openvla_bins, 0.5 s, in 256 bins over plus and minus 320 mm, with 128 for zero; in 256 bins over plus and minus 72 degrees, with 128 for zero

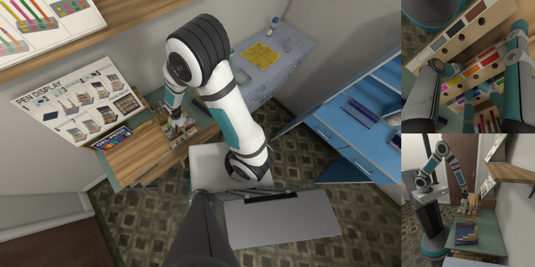R -139 -43 880, 0 37 93, -61 -74 29, 39, tips 0 -29 146, 101 -33 139, 15 22 145, -14 23 146, -104 -34 137. Base. Camera 1705, 0 -36 -93

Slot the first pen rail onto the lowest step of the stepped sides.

158 107 111 128 126 124 38 128 128 128 128 128 128 129 128 128 128 128 128 128 128 128 128 128 128
